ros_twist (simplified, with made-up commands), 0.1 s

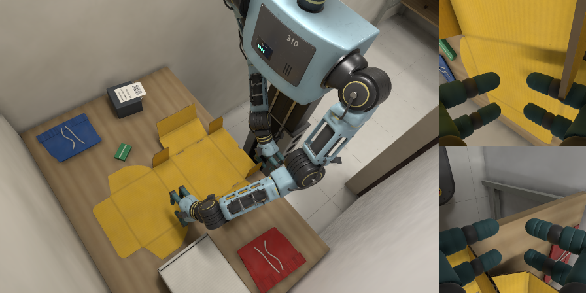R 87 150 51, 0 61 -79, 1 79 61, 23, tips 19 -20 110, 19 19 109, -19 19 109, -19 -20 109. L 483 56 70, 15 -62 -77, 13 79 -60, 23, tips 19 20 109, 19 -19 109, -19 -20 109, -19 19 109. Base. Camera 693 360 1129, -39 -33 -86, -78 62 12

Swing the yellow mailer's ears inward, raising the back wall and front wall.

right_twist: {linear: {x: 0.089, y: -0.004, z: 0.082}, angular: {x: 0.00, y: 0.00, z: 0.00}}
right_gripper: {position: 0.023}
right_thumb: {thumb_x: 0.000, thumb_y: 0.000, thumb_z: 0.000}
right_index: {index_x: 0.000, index_y: 0.000, index_z: 0.000}
right_middle: {middle_x: 0.000, middle_y: 0.000, middle_z: 0.000}
right_ring: {ring_x: 0.000, ring_y: 0.000, ring_z: 0.000}
left_twist: {linear: {x: -0.107, y: 0.001, z: 0.068}, angular: {x: -0.03, y: 0.13, z: 0.00}}
left_gripper: {position: 0.023}
left_thumb: {thumb_x: 0.000, thumb_y: 0.000, thumb_z: 0.000}
left_index: {index_x: 0.000, index_y: 0.000, index_z: 0.000}
left_middle: {middle_x: 0.000, middle_y: 0.000, middle_z: 0.000}
left_ring: {ring_x: 0.000, ring_y: 0.000, ring_z: 0.000}
cmd_vel: {linear: {x: 0.000, y: 0.000}, angular: {z: 0.00}}
